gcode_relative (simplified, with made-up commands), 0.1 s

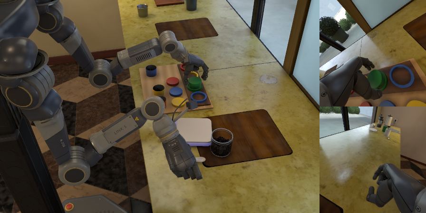R 501 -298 99, 41 5 -91, 9 -100 -1, 12, tips 17 28 106, 18 66 108, 6 43 75, -10 40 66, -21 39 59. L 617 226 60, 1 1 -100, -96 -28 -1, 72, tips 14 -3 124, 24 -90 125, 6 -90 125, -10 -41 65, -22 -40 58. Base. Camera 332 -929 887, 8 77 -63, 99 -14 -5

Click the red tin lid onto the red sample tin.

T2 G91 G1 X-5.9 Y4.3 Z8.9 A0.0 B0.0 C1.5 S72.2
